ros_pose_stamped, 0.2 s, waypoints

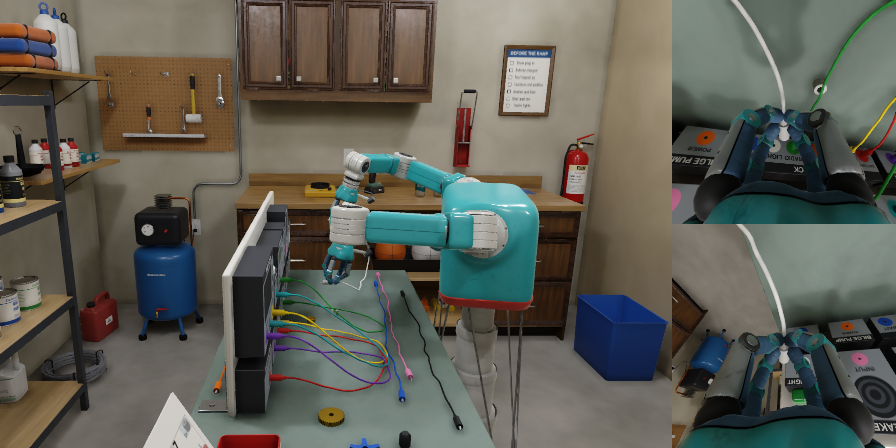R 494 -207 221, 30 -2 -95, 65 73 19, 10, tips 0 -9 122, 9 0 123, 0 15 123, -15 0 123. L 448 82 92, 22 10 -97, -93 32 -18, 9, tips 0 8 122, 9 0 122, 0 -15 123, -14 0 123. Base. Camera 137 1499 626, 20 -95 -24, -98 -21 2
right_pose: {position: {x: 0.4942, y: -0.2074, z: 0.2211}, orientation: {x: 0.362, y: 0.920, z: 0.045, w: 0.146}}
right_gripper: {position: 0.0098}
right_thumb: {thumb_x: 0.0000, thumb_y: -0.0087, thumb_z: 0.1223}
right_index: {index_x: 0.0087, index_y: 0.0000, index_z: 0.1226}
right_middle: {middle_x: 0.0000, middle_y: 0.0145, middle_z: 0.1232}
right_ring: {ring_x: -0.0145, ring_y: 0.0000, ring_z: 0.1234}
left_pose: {position: {x: 0.4475, y: 0.0817, z: 0.0916}, orientation: {x: -0.581, y: 0.804, z: -0.027, w: 0.120}}
left_gripper: {position: 0.0092}
left_thumb: {thumb_x: 0.0000, thumb_y: 0.0080, thumb_z: 0.1219}
left_index: {index_x: 0.0091, index_y: 0.0000, index_z: 0.1221}
left_middle: {middle_x: 0.0000, middle_y: -0.0146, middle_z: 0.1228}
left_ring: {ring_x: -0.0142, ring_y: 0.0000, ring_z: 0.1226}
base: {forward: 0.0000, left: 0.0000, turn_left: 0.000}

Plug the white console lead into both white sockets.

right_pose: {position: {x: 0.5378, y: -0.1936, z: 0.1955}, orientation: {x: 0.299, y: 0.944, z: 0.054, w: 0.127}}
right_gripper: {position: 0.0000}
right_thumb: {thumb_x: 0.0000, thumb_y: 0.0058, thumb_z: 0.1128}
right_index: {index_x: -0.0123, index_y: 0.0000, index_z: 0.1076}
right_middle: {middle_x: 0.0000, middle_y: -0.0095, middle_z: 0.1082}
right_ring: {ring_x: 0.0094, ring_y: 0.0000, ring_z: 0.1084}
left_pose: {position: {x: 0.4804, y: 0.0947, z: 0.0773}, orientation: {x: -0.534, y: 0.836, z: -0.032, w: 0.122}}
left_gripper: {position: 0.0000}
left_thumb: {thumb_x: 0.0000, thumb_y: -0.0069, thumb_z: 0.1125}
left_index: {index_x: -0.0141, index_y: 0.0000, index_z: 0.1053}
left_middle: {middle_x: 0.0000, middle_y: 0.0110, middle_z: 0.1065}
left_ring: {ring_x: 0.0100, ring_y: 0.0000, ring_z: 0.1066}
base: {forward: 0.0001, left: 0.0000, turn_left: 0.000}
